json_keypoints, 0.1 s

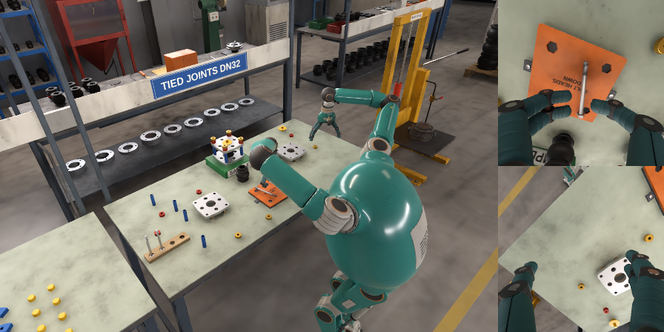R 368 -410 213, 0 -1 -100, 78 62 -1, 126, tips 0 -75 146, 12 74 147, -12 74 147. L 496 -54 79, 5 -2 -100, -4 100 -2, 24, tips 0 21 129, 12 -20 131, -12 -20 131. Base. Camera -225 1057 1111, 49 -66 -57, -82 -57 -5
{"right": {"points": [368.5, -408.6, 332.8, 310.9, -454.9, 213.3, 425.4, -364.1, 212.3], "thumb": [0.0, -74.9, 145.6], "index": [11.5, 73.7, 146.7], "middle": [-11.5, 73.7, 146.7]}, "left": {"points": [490.6, -52.4, 198.4, 495.4, -32.2, 78.2, 497.2, -76.2, 79.0], "thumb": [0.0, 21.1, 129.3], "index": [11.5, -20.0, 130.8], "middle": [-11.5, -20.1, 130.7]}, "base": [0.0, 0.0, 0.000]}

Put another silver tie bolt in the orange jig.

{"right": {"index": [11.5, 73.6, 146.8], "middle": [-11.5, 73.6, 146.8]}, "left": {"points": [489.3, -50.0, 185.0, 493.8, -29.9, 64.7, 495.3, -73.9, 65.5], "thumb": [0.0, 21.5, 129.8], "index": [11.5, -20.1, 130.8], "middle": [-11.5, -20.2, 130.7]}, "base": [0.1, 0.1, 0.000]}
